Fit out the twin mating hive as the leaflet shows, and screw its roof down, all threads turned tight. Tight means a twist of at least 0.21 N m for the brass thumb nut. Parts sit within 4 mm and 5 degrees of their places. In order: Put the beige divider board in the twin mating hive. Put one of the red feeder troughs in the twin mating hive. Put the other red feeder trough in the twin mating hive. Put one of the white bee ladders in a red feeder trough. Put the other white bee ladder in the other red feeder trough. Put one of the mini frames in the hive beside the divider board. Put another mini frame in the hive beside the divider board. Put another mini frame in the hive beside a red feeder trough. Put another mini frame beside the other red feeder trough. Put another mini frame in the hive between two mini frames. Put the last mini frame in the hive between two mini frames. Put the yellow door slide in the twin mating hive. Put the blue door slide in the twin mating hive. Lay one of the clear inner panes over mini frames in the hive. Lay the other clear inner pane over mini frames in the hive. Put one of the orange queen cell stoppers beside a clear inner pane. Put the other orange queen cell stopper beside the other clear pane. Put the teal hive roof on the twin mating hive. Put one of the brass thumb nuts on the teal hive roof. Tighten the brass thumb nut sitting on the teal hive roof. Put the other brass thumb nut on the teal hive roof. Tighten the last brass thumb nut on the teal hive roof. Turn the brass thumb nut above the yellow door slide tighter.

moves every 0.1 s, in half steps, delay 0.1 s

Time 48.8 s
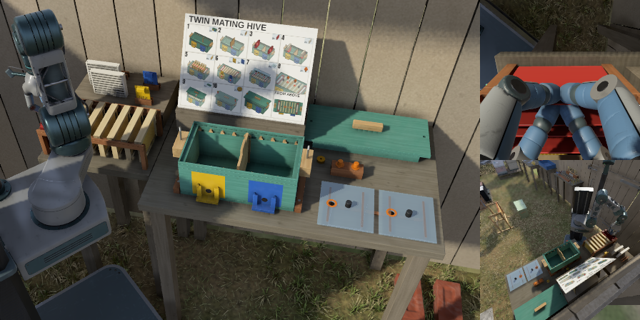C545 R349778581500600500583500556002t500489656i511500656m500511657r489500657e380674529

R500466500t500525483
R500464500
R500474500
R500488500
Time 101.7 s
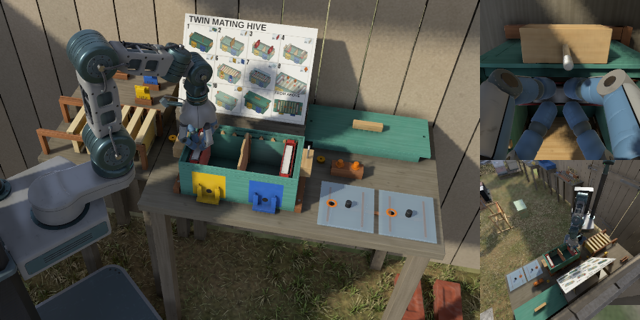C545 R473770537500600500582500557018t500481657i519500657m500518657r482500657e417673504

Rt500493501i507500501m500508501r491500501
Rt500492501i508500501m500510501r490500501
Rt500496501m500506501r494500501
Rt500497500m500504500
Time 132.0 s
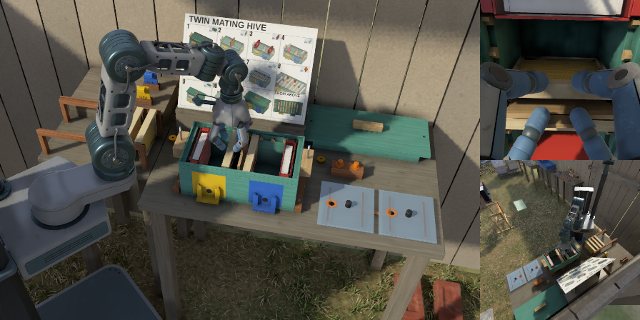C545 R496766534500600500582500558040t500470657i530500657m500530657r471500658e434676508

R461500506
R451500509m500496500
R455504507t500504498i493500497m500494498r507500497
R472514504t500500501i499500500m500500501r501500500
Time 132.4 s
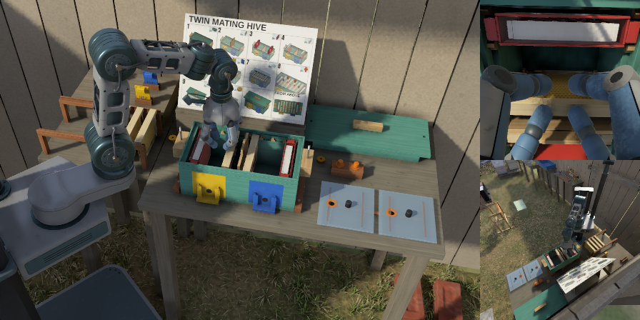C545 R488766535500600500582500558031t500475657i525500657m500526657r475500658e428675507

R489522502t500500501m500500501
R500526500t500499501m500501501
R503524500
R508516499r499500500
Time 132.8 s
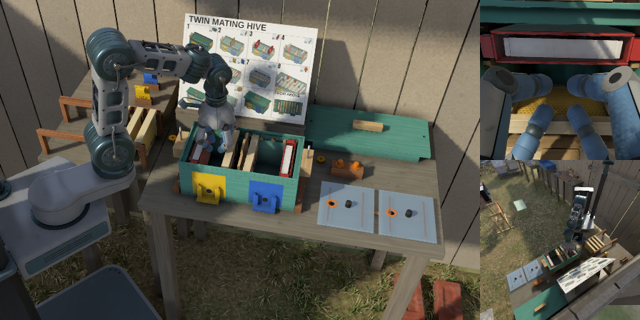C545 R486770536500600500582500558030t500476658i524500657m500525658r476500658e427674507

R511508498
R514502498
R514500498
R514500498
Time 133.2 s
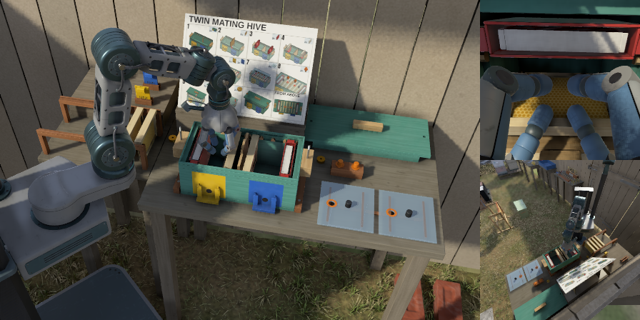C545 R488772535500600500582500558030t500476658i524500657m500525658r476500657e429675508

R512500497
R510498497
hold
R500500500
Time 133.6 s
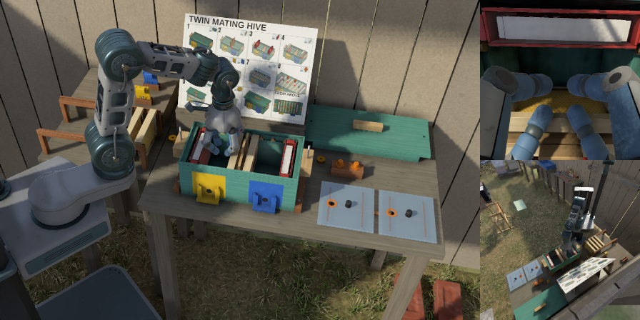C545 R491772535500600500582500558030t500476658i524500657m500525658r476500657e431675508

hold
hold
hold
hold
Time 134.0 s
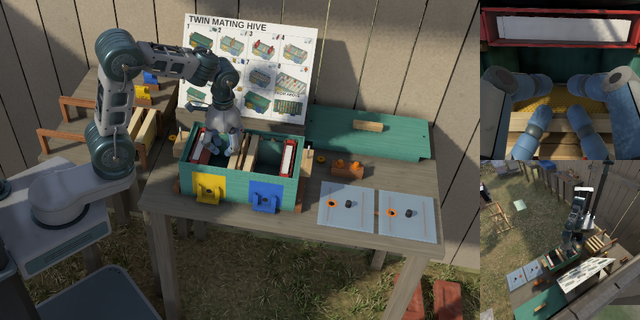C545 R491772535500600500582500558030t500476658i524500657m500525658r476500657e431675508

hold
hold
R490478503t500493500i507500500m500506500r493500500
R478458506t500492500i508500500m500507500
R461446513t500494500r494500500
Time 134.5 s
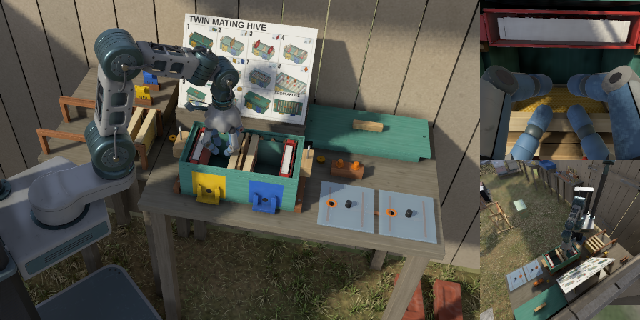C545 R490770535500600500582500558033t500474658i525500657m500526658r474500657e430675508

R446444520
R432440525
R424440529
R415446532
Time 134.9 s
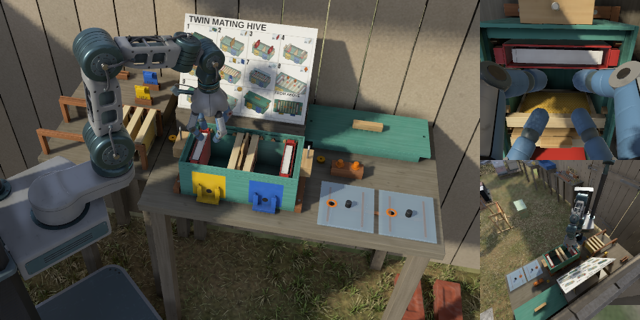C545 R479758539500600501582499558044t500468658i532500657m500532658r468500658e418673505

R410460535
R406480537
R403498538499502502500
R404512536
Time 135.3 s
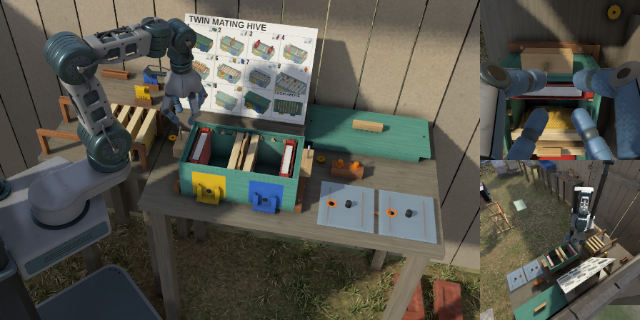C545 R460750546501600500582499558045t500468658i532500657m500532658r468500658e403674502

R402522535
R404528536
R406532537
R407534536
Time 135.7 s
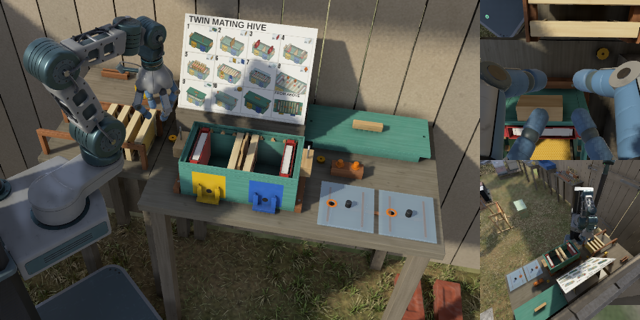C545 R440754554501600500582500557045t500468658i532500657m500532658r468500658e394676500

R405532535
R405532535
R407532536
R408532534502502501500
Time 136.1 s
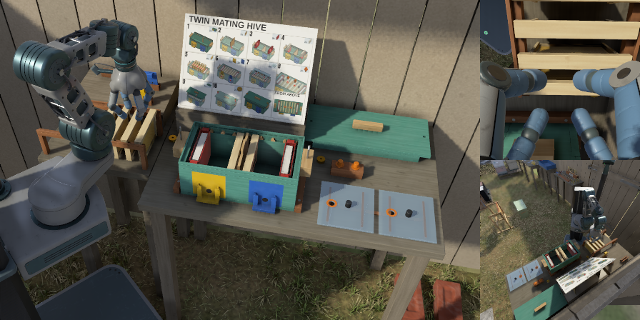C545 R419761562501600500582500557045t500468658i532500657m500532658r468500658e389677500

R411530534
R423526528
R442520522
R469512512
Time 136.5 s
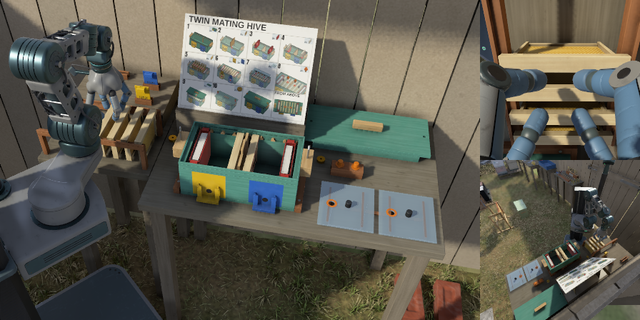C545 R401767569501600500583500556045t500468658i532500657m500532658r468500658e385676504

R489504505
hold
R503498500500500500500
hold
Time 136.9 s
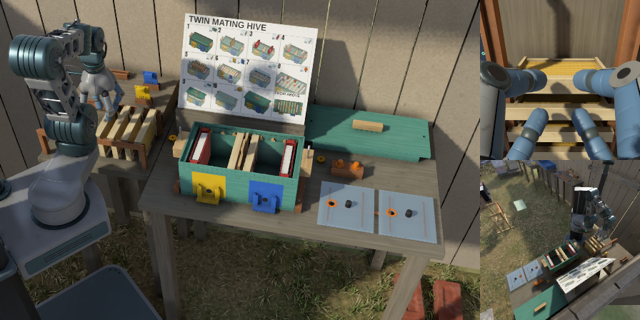C545 R396769571500600500583500556045t500468658i532500657m500532658r468500658e385676505

hold
R500514500t500501500i499500500m500498500r501500500
R499528502500502500500t500504498i494500498m500494498r506500498
R499532502t500501500i499500500m500499500r501500500
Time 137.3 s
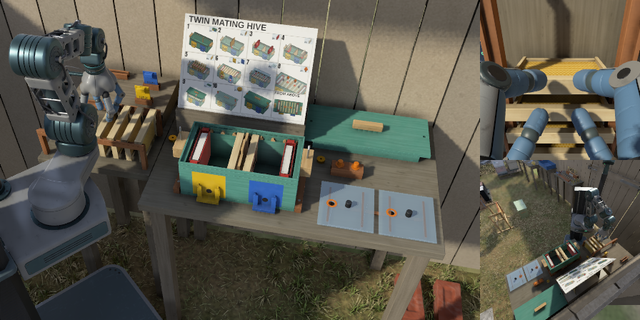C545 R397771571500600500583500556043t500469658i531500657m500531658r469500657e385676506

R500526500t500503499i496500498m500495498r505500498
R501514498t500505498i493500497m500492497r508500497
Rt500500501i501500501m500502501r499500501
Rr496500502
